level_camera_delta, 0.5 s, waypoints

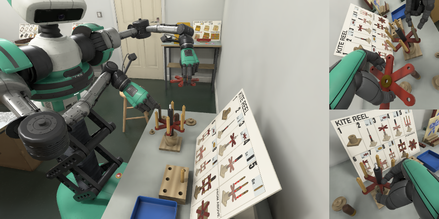R -47 362 634, 57 76 31, 48 0 -88, 12, tips 15 28 125, 15 66 126, 6 43 74, -10 40 66, -21 39 60. L 85 316 782, -1 100 0, -10 0 100, 55, tips 15 -11 125, 23 -81 126, 7 -82 126, -10 -43 56, -22 -41 51. Base. Camera 549, -2 52 86, 100 3 0

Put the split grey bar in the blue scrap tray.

R510515505500500500499t500500500i500500500m500500499r500500500l500501500 L500500500500500500485t501484498i501508500m499509498r500500500l501501501 B500500500
